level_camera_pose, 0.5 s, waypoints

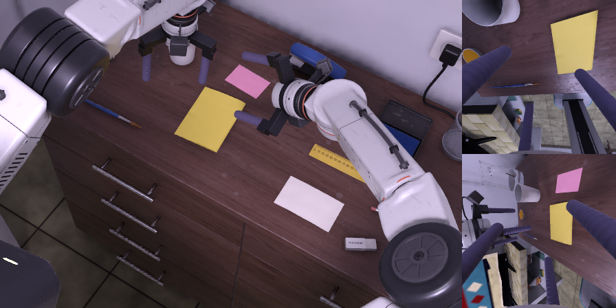R 100 954 762, -51 57 64, 86 41 31, 116. L -67 994 844, -9 99 5, 88 11 -46, 116. Camera 1132, 4 84 53, 100 -5 0
R525739441449557564586541531116 L483749461491599505588511454116

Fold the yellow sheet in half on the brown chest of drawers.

hold
